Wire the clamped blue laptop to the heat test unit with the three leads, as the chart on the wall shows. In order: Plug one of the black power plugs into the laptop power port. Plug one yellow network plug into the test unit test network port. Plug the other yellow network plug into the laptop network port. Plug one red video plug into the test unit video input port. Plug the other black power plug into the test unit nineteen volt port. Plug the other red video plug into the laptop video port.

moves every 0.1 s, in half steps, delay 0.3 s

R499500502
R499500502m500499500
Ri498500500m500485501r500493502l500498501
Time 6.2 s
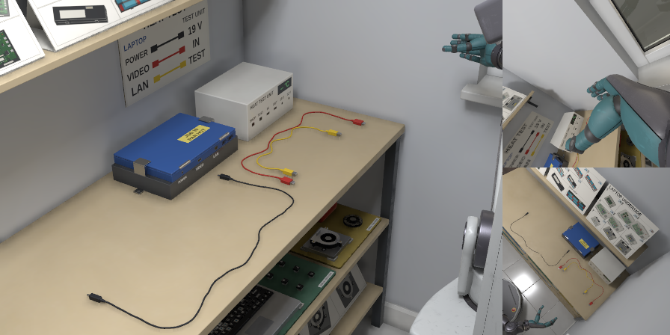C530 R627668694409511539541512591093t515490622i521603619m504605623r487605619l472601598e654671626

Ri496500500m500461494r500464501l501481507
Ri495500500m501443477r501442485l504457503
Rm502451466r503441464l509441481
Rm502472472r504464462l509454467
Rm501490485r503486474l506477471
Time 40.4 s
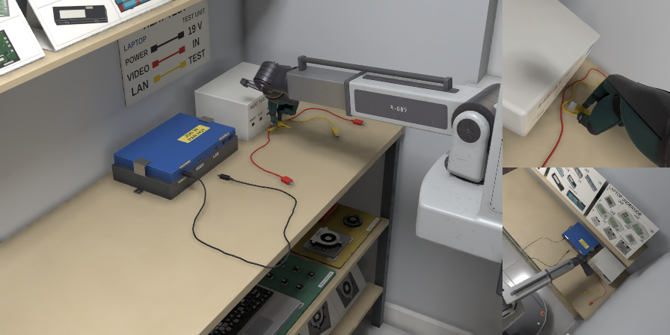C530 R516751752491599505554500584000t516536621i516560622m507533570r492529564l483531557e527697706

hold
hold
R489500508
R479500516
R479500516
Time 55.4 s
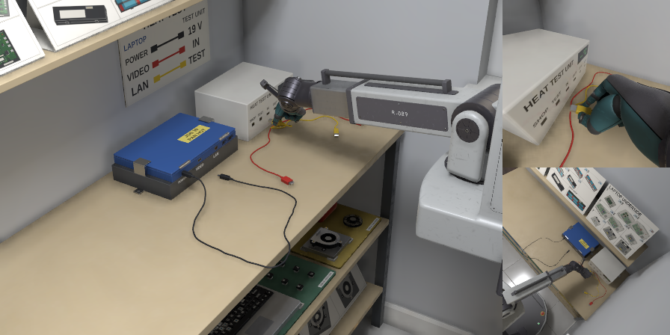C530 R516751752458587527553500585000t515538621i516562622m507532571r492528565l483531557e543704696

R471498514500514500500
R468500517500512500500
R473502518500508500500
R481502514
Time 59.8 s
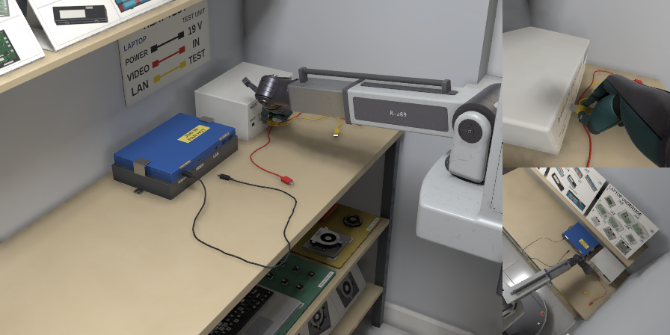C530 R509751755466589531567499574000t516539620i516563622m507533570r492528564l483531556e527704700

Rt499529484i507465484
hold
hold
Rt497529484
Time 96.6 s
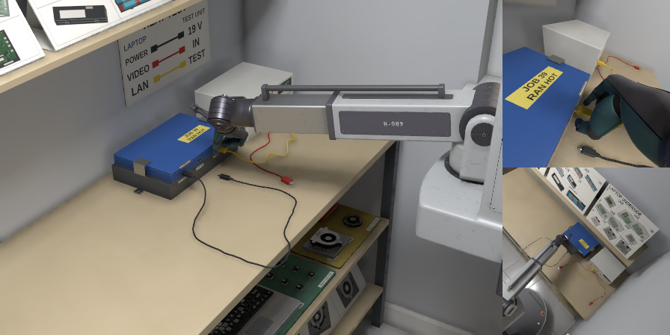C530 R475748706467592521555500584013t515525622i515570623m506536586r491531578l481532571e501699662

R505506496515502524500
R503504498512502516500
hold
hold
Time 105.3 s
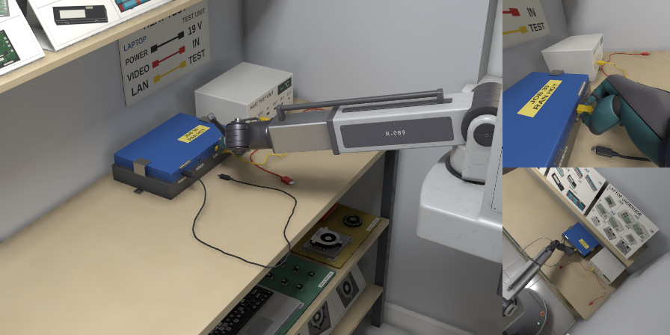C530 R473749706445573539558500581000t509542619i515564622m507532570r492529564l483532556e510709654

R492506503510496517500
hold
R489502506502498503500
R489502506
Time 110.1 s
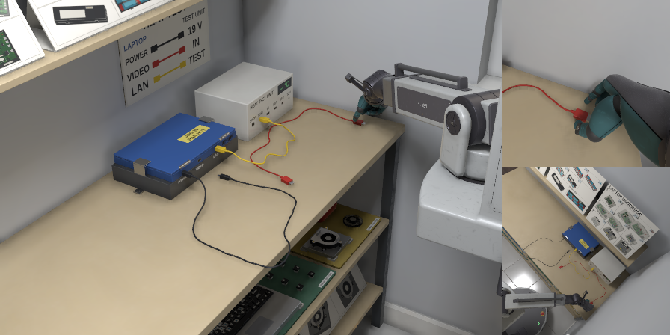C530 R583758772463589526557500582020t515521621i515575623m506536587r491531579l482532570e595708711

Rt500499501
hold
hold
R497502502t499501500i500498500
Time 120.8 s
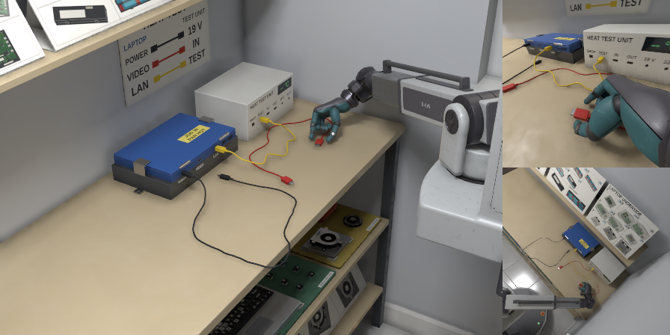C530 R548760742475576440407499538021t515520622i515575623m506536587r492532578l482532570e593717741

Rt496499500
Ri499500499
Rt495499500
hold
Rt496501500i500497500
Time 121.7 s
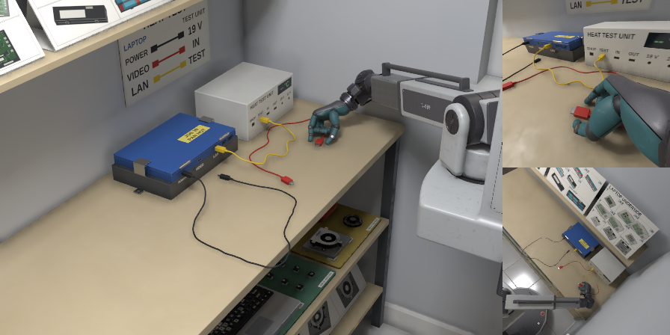C530 R548762742475576440407500538020t517521622i515575623m506537587r492532578l482532570e593719741

Rt498504500i500498500
hold
Rt500515495i502486497m500499498r500499497l500500499
Rt502528488i505471491m500498496r500499496l501499497
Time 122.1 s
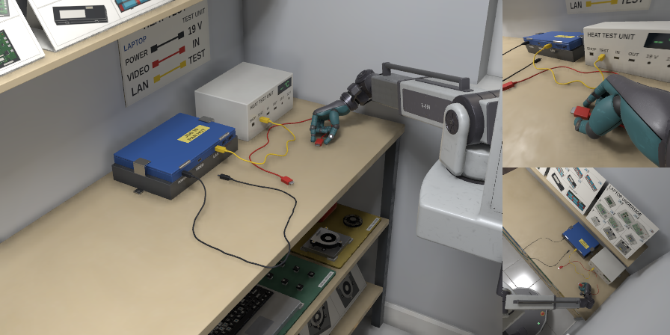C530 R548762742475577440407500538012t517526622i515568623m506537587r492532578l482532570e593719741

Rt502525489m500498496r500499496l502499496
Rt502524490i505474491m500498496r500499496l502499496
R498494501t502523490i505475491m501498496r500499496l502499496
R497478500t502524490m501499496r500499496l501499496
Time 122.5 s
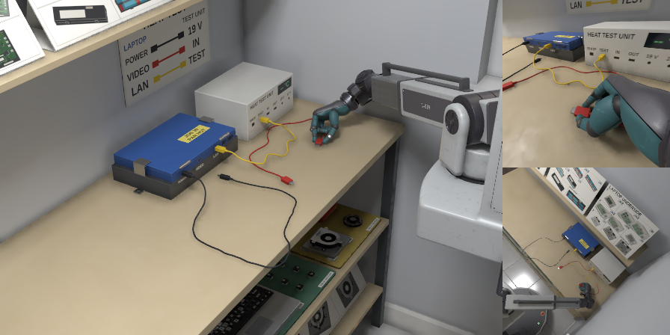C530 R548762742475577441407500538002t516532621i516562622m506536585r492531577l482532568e593719741

R496464501500502500500t502525489i505474491m500499496r500499496l501499496
R497466502500512500500t502526488i505474490m500499496r500499496
R495472504500524500500t503527488i505473490m500499496r500499496l500500498
R495474504500534500500t503527487i505472489m500499496r500499496
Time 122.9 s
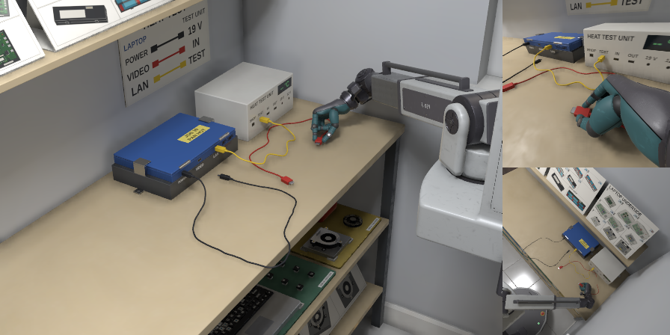C530 R548760742475577441407499538001t516532621i516562622m507533580r492530572l484530563e593717741

R492476506500540500500t503528487i505471489m500499496r500499496l500501499
R486476508500546500500t504530485i506469487m500500496r500500496l500501499
R480476513500550500500t504533483i506466485l500501499
R476480515500554500500i506465484m500501498r500500497l500501499
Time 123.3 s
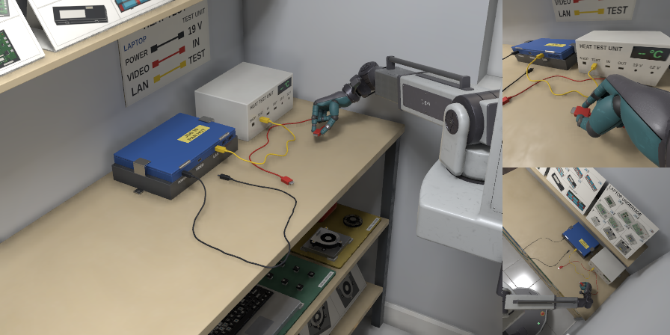C530 R547753743466577445415500552000t516532621i516562622m507532575r492529568l484530559e595711735

R473486518500554500500r500500497
R469492518500554500500m500500499
R469496518501554502500
R469498518503554500500
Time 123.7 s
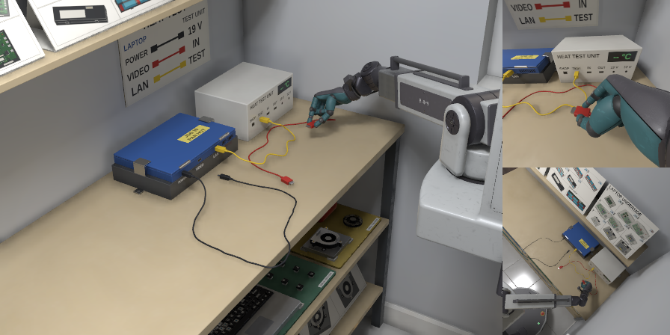C530 R543748746449576460439500579000t516533621i516562622m507532571r492529565l483531557e594706722

R469500518502556499500
R468502517500556500500
R466504518500554500500
R466504518502552499500
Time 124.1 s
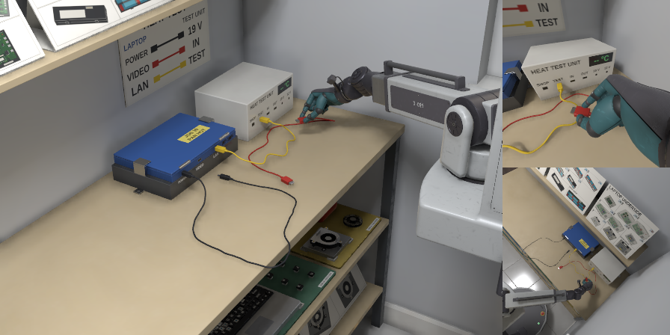C530 R536747750438576483474500597000t516532621i516562622m507532570r492528564l483531557e587705710

R466506518502550499500t505533482
R468508517502550499500
R472508516502546499500
R476508515502540499500
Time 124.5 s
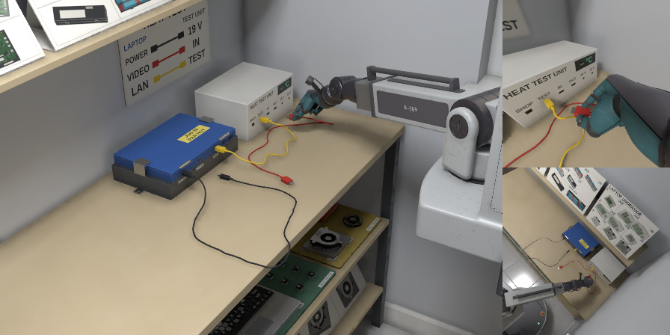C530 R530747755436576508514501599000t516532621i516562622m507532570r492528564l483531557e573705702

R478508514502532499500
R478510514500522500500
R482510513500510500500
R489506508
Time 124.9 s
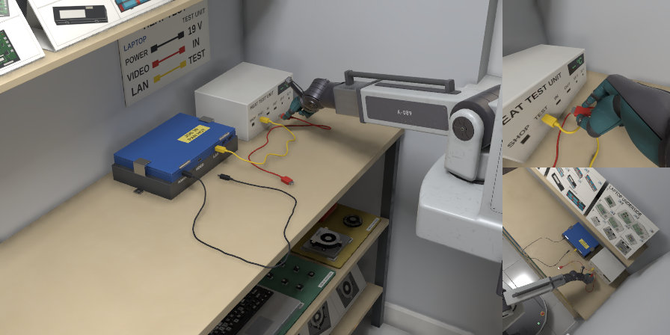C530 R524749759443577529546500589000t516533621i516562622m507532570r492528564l483531557e558707699

hold
hold
hold
hold
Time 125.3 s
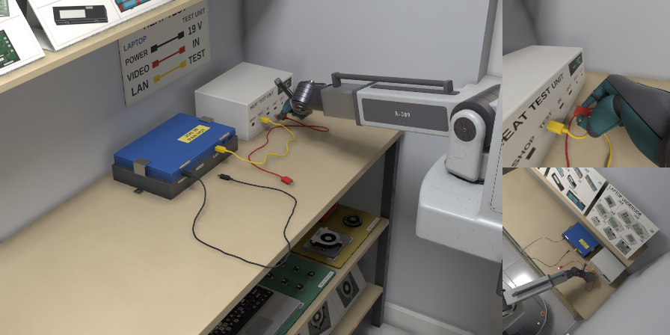C530 R521751761446576535554500584000t516533621i516562622m507532570r492528564l483531557e551708701

R488502511500502500500
R480502520500504500500
R478502521
R480500517500502500500t506532482
R484500512
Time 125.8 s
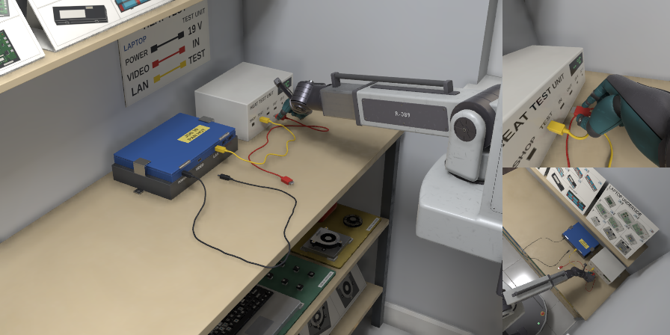C530 R520751762446576535555500584000t516533621i516562622m507532570r492528564l483531557e550709701

R486500508
hold
hold
hold
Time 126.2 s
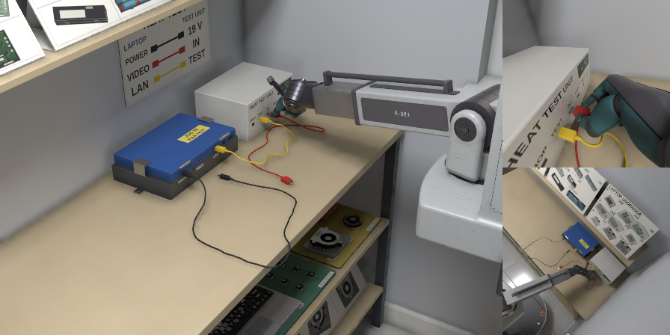C530 R516751766447577536556500583000t518533621i516562622m507532570r492528564l483531557e545709705

R500502500
R503502498
R501502494505498496500
R498502494509498496500t503532483
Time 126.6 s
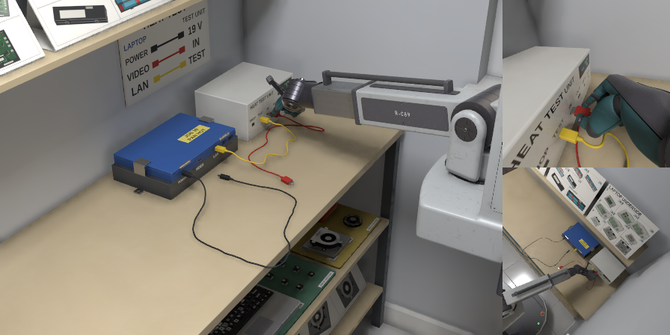C530 R516751766447577537556500583000t517533620i516562622m507532570r492528564l483531557e545709705

R496500495508498497500
hold
hold
Rt501531484
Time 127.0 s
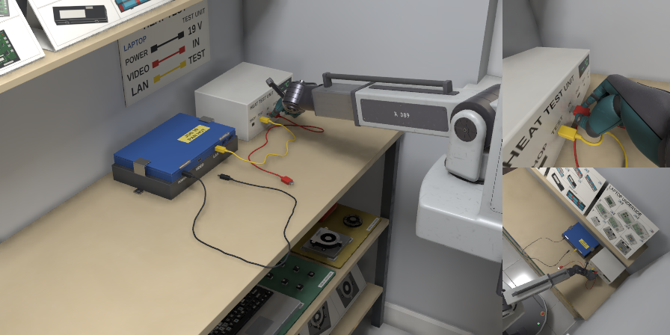C530 R516751765448576539555496583000t519533620i516562622m507532570r492528564l483531557e545710703

hold
hold
R501502502505498496500
R500504503510496493500
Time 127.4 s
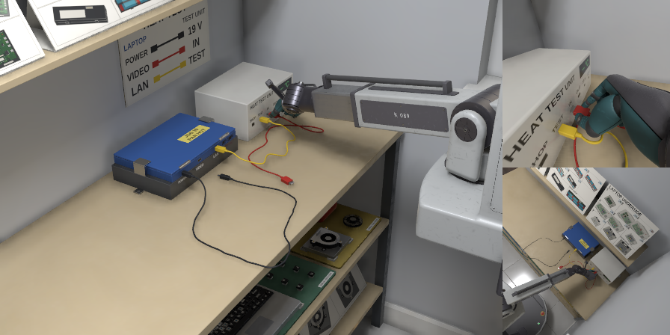C530 R516751765448576539555494583000t519533621i516562622m507532570r492528564l483531557e545710703

R497504502508496494500
R497502502
R497500502
R496500505
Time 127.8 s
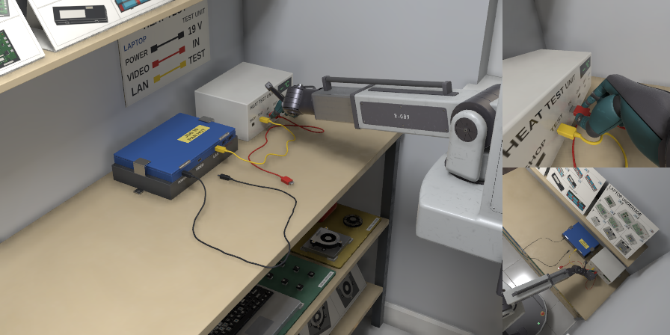C530 R516751765450576542553489584000t519533621i516562622m507532570r492528564l483531557e545712702

hold
R497500502
hold
hold
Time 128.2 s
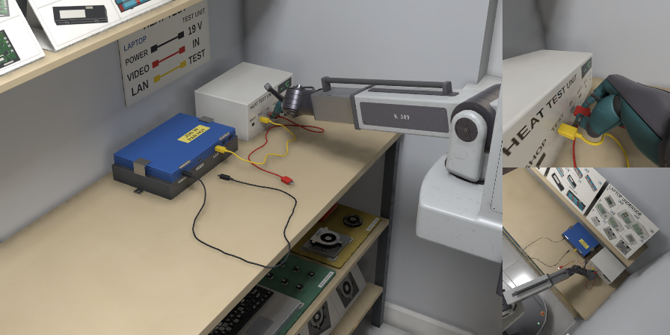C530 R515751765450576542553488584000t517533620i516562622m507532570r492528564l483531557e544712702

hold
R494500505
R491500504
R491502504
R491502504
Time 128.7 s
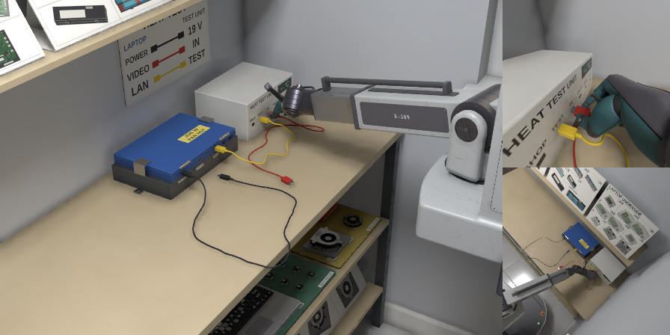C530 R515751765450576542553488584000t517533620i516562622m507532570r492528564l483531557e544712702

hold
hold
Rt509530485i507464483
hold
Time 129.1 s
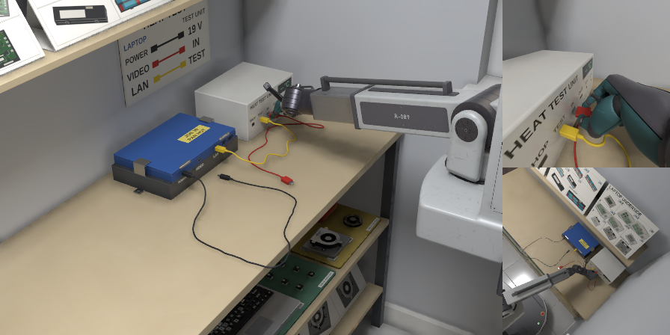C530 R515751766450576542553488584000t513534620i516563622m507532570r492528564l483531557e544712703

hold
hold
hold
hold
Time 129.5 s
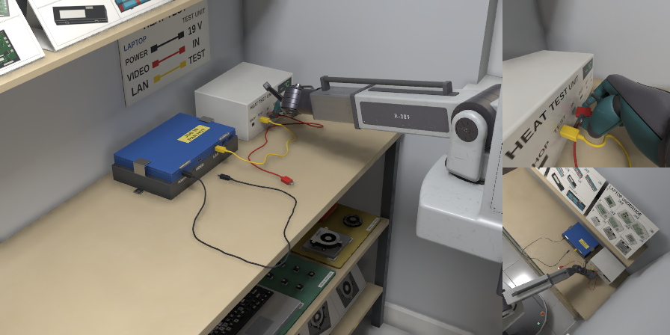C530 R515751766450576542553488584000t514533620i516562622m507532570r492528564l483531557e544712703

hold
R496502501t509531485i507464484
R497502500497504502500
R497504502494510505500
R495504504492514506500
R495502504490514507500
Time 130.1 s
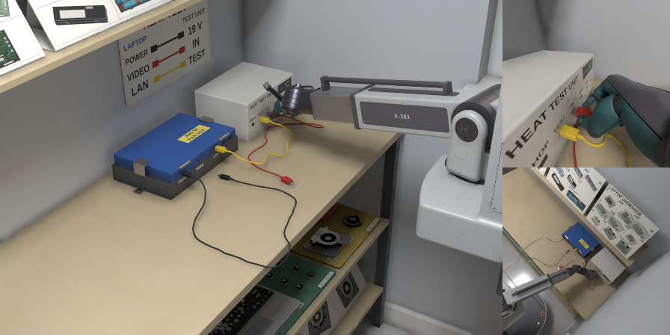C530 R515751766450576542553488584000t514533620i516562622m507532570r492528564l483531557e544712703

R497502502490516507500t509532483i507466484
R497502502491516504500
R495502504492512503500
R497500502
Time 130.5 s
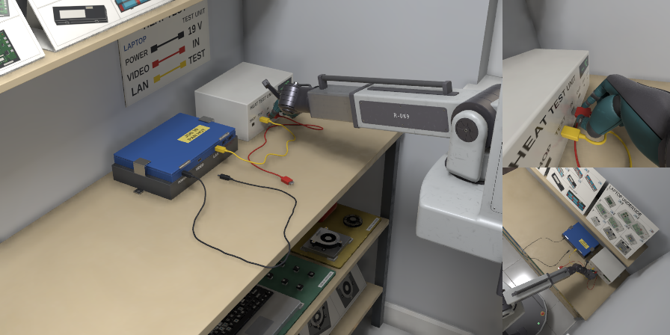C530 R515751765450576542560495580000t515532621i516561622m507532570r492528564l483531557e542710703

hold
hold
Rt504533483i507467485
R495502506
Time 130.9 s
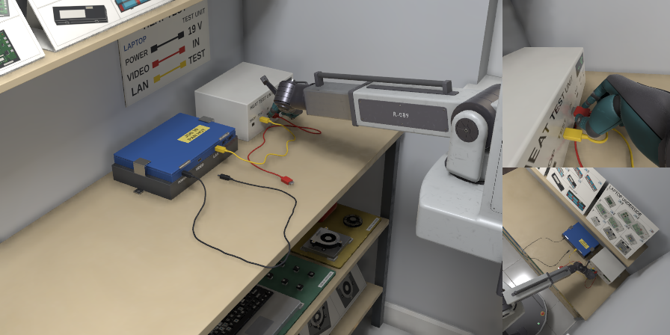C530 R515751765452577542567501575000t519532621i516561622m507532570r492528564l483531557e539709704

R494502509
R494502509
R494502509
R494504509
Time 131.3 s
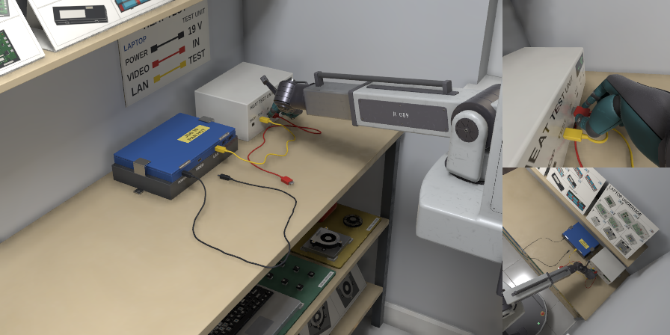C530 R515751766452577542567501575000t518532621i516561622m507532570r492528564l483531557e539709704

R494504509
hold
hold
hold
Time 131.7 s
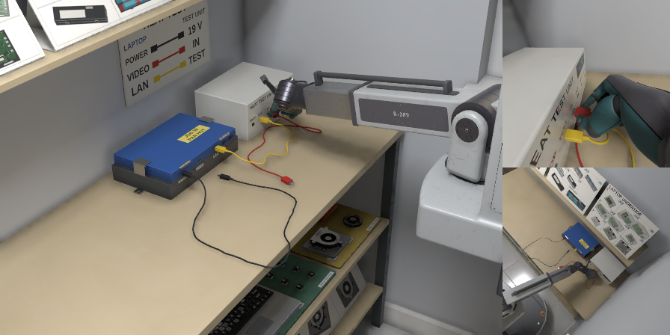C530 R515751766452577542567501575000t516532621i516561622m507532570r492528564l483531557e539709705

R495506506506500508500
R492512506514500522500
R492512506514500522500
R489508506507500512500t509533483
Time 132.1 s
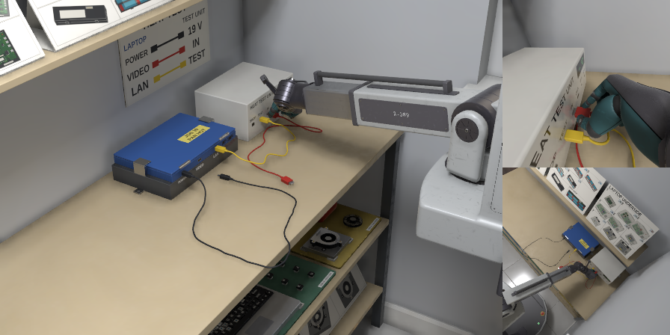C530 R515751766452577542567501575000t515532621i516561622m507532570r492528564l483531557e539709705

R486502508496500495500
R486496511486500478500
R486492511480500470500
R487490510479500468500
